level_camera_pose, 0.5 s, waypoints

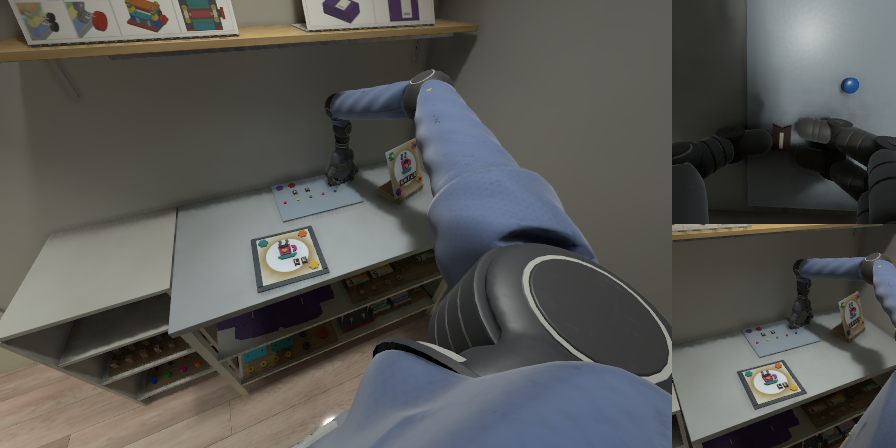R 26 681 1004, 0 100 -1, -93 0 -37, 21, tips 0 -23 159, 15 21 160, -15 21 160. Camera 1493, 0 69 72, 100 0 0
R506670501500600499407500463021t500500500i500500500m500500500

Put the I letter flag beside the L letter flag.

R506670501500600500407500463012t500501500i500493500m500491500
